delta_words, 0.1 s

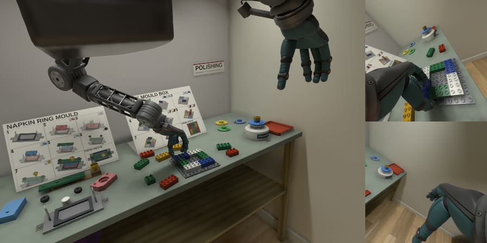R 261 76 452, 0 100 0, 87 0 50, 96, tips 15 -12 123, 21 106 124, 4 106 125, -13 107 122. L -52 370 710, 1 100 -1, -67 0 -75, 46, tips 14 -16 124, 24 -77 125, 6 -77 125, -10 -41 66. Base. Camera 430, -3 32 95, 100 9 0

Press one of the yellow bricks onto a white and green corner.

R right 0 L left 10 up 1 away 8 ccw 10 open 1t500500500i500499500m500500500r500500500 B500500500
